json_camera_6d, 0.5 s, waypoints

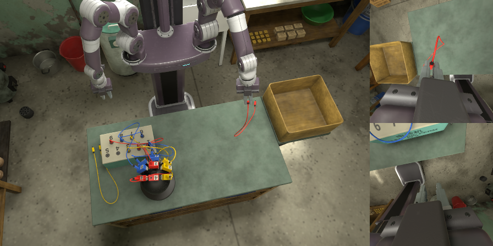R -411 -144 1371, -1 41 91, -98 18 -9, 26. L 291 -102 1200, 20 62 76, -97 1 25, 11. Base. Camera 1446, 1 -41 -91
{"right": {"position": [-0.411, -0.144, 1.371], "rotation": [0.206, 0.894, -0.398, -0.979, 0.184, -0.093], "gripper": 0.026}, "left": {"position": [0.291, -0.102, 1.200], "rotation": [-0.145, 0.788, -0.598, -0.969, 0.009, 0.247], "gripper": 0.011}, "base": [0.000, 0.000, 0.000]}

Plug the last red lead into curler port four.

{"right": {"position": [-0.410, -0.144, 1.371], "rotation": [0.206, 0.894, -0.399, -0.979, 0.184, -0.092], "gripper": 0.026}, "left": {"position": [0.285, -0.142, 0.997], "rotation": [-0.459, 0.469, -0.755, -0.855, 0.000, 0.519], "gripper": 0.000}, "base": [0.000, 0.000, 0.000]}
